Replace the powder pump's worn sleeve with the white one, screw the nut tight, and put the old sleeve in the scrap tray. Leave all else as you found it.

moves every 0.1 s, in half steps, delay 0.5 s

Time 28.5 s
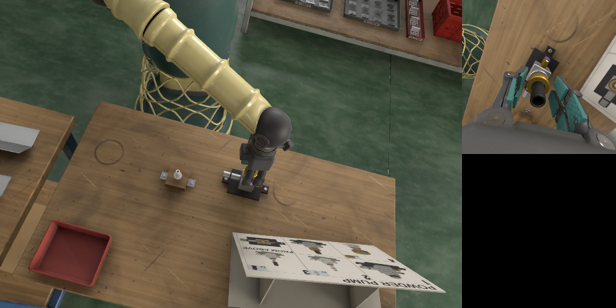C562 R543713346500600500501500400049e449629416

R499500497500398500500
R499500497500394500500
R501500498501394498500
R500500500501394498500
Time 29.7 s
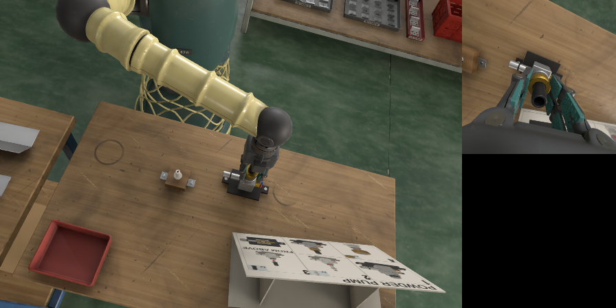C562 R543713346500600500600500497034e437645402

R498500499500396500500
R498500499500396500500
R498500499500394500500
R498500499500394500500
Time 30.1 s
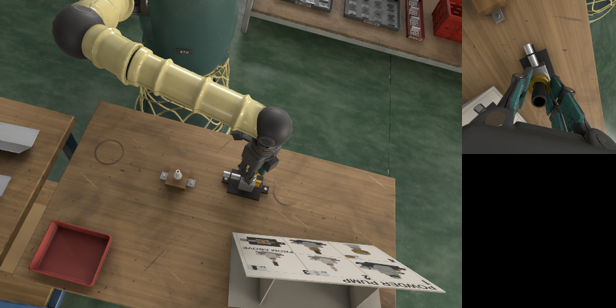C562 R543713346500600500572500570034e434653397

R498500499500396500500
R498500499500396500500
R498500499500394500500
R499500497500394500500
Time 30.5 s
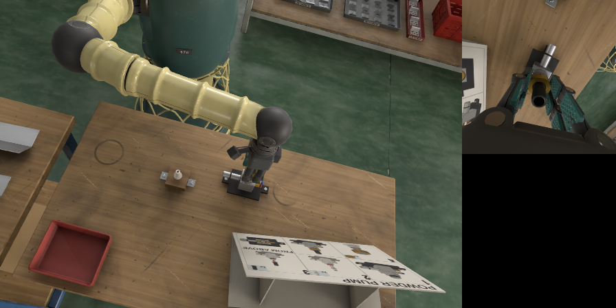C562 R543713346500600500500500600034e433661393

R499500497500398500500
R499500497500398500500
R499500497500400500500
R499500497500402500500
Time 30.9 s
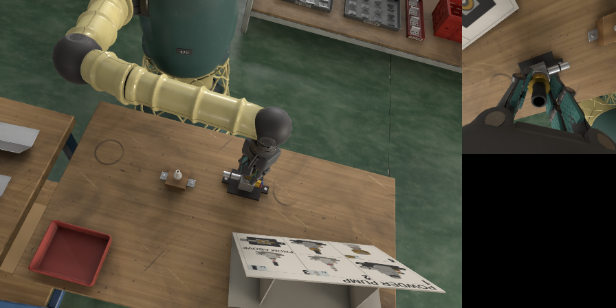C562 R543713346500600500428500569034e432668390

R499500497498430499500
R501500498498470499500
hold
hold
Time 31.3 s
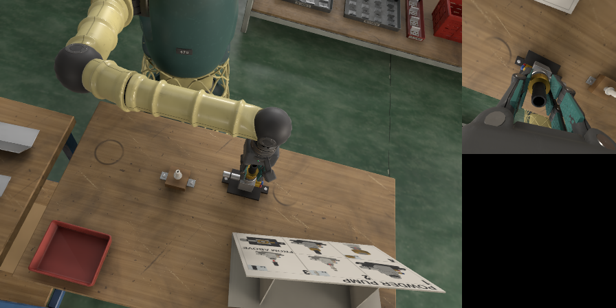C562 R543713346500600500400500497034e432673388

R501500498500502500517
hold
hold
hold
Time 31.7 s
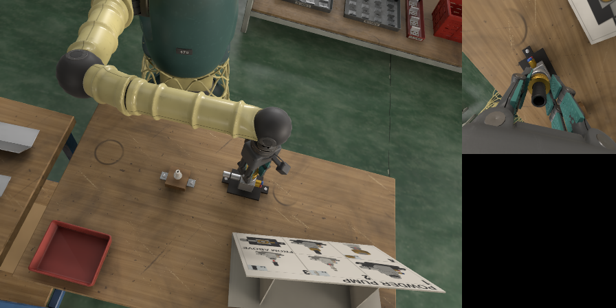C562 R543713346500600500414500449034e432676387

R500500500500512500500
R500500500500550500500
R500500500500586500500
R499498502500600500500
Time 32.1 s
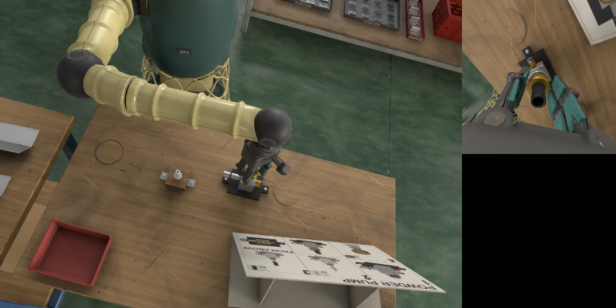C562 R543713346500600500414500449052e432676387

R500498500500600500500
R500498500500602500500
R502500501500604500500
R500500500500604500500
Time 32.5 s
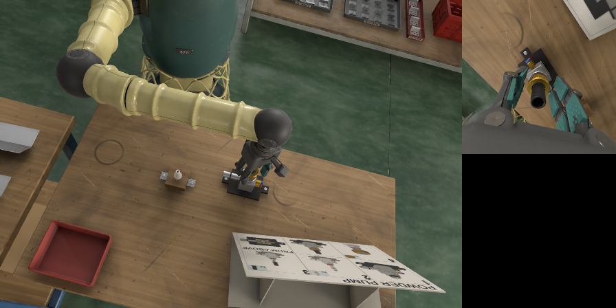C562 R543713346500600500407500464052e432675387

R500500500500606500500
R500498500500606500500
R499498502500606500500
R500498500500604500500
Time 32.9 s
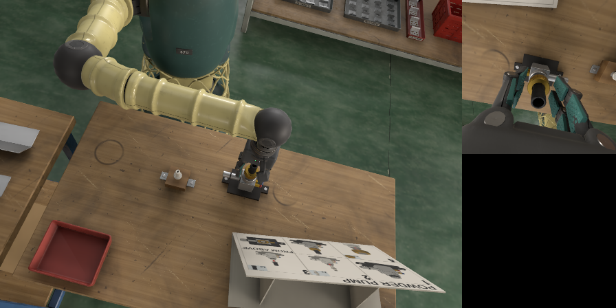C562 R543713346500600500408500539052e432670389

R500500500500604500500
R500500500500604500500
R500500500500604500500
R500498500500606500500
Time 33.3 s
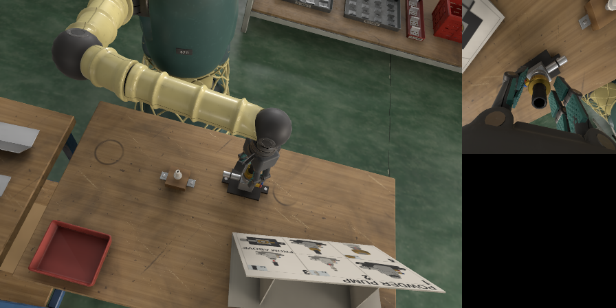C562 R543713346500600500465500594052e432663392

R502498501500606500500
R499498502500604500500e509470518
R499500502500604500500
R500500500500604500500
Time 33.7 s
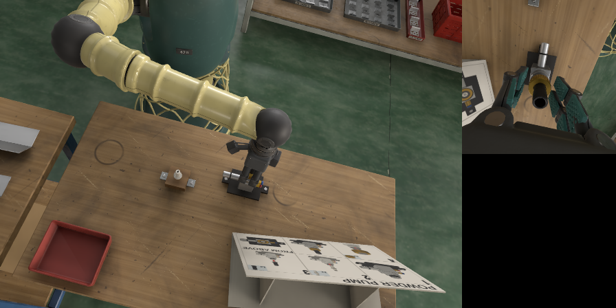C562 R543713346500600500543500590052e434656395

R500498500500606500500
R500498500500606500500
R500498500499604502500
R500500500499604502500
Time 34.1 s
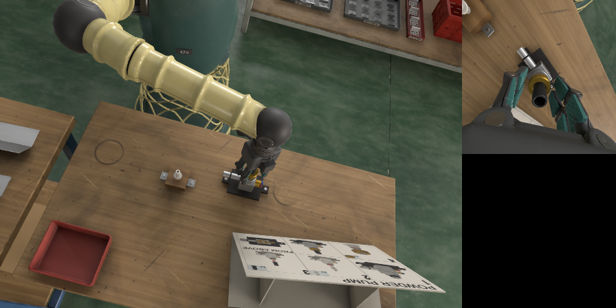C562 R543713346500600500595500532052e436649400

R500500500500604500500
R500498500500604500500
R498498499500598500500
R500498500500560500500
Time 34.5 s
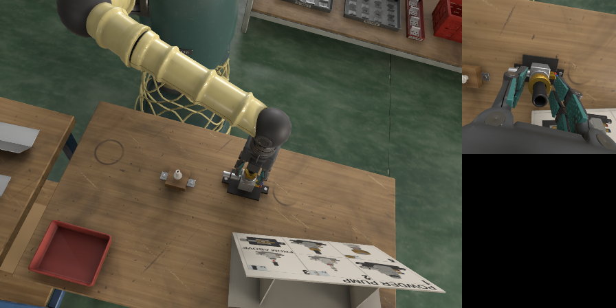C562 R543713346500600500588500453052e439641405

R500500500500520500500
hold
R502500501500500500460
R502498501500500500460
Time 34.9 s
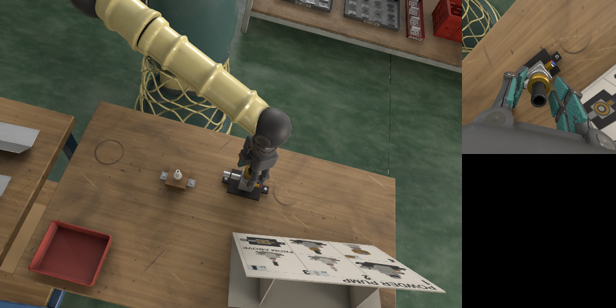C562 R543713346500600500528500404052e445633412

R500498500500498500460
R499500497498500499465
R499500497498492499500
R499500497500456500500
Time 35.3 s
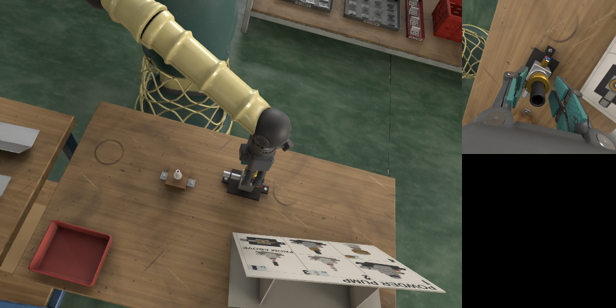C562 R543713346500600500501500400052e448630414

R499500497500418500500
R499498497498400499500
R499498497498396499500
R499498497500394500500
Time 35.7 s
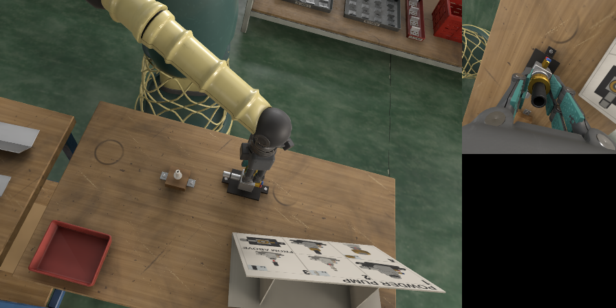C562 R543713346500600500501500400034e448630415

R498498499500394500500
R498498499499396497500
R498498499501396498500
R498498499500396500500
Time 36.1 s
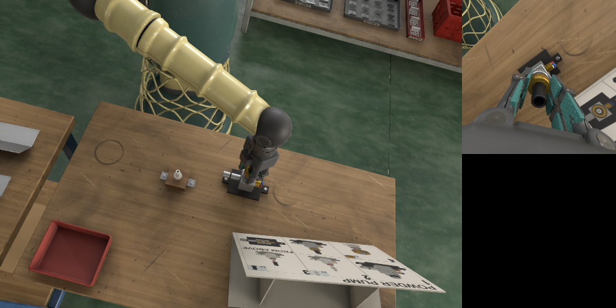C562 R543713346500600500550500414034e443635409

R498498499501398498500
R498498499501396498500
R498498499501396498500
R498498499501398498500
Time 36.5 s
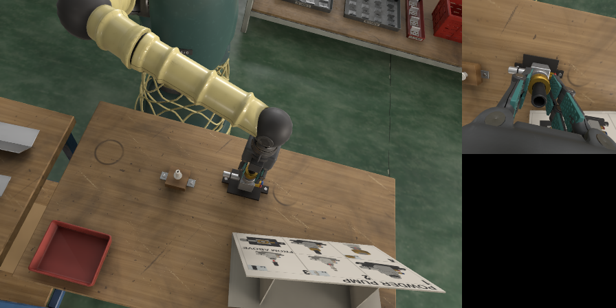C562 R543713346500600500597500476034e438644403

R498498499501398498500
R498498499500398500500
R498498499500396500500
R498496499500396500500
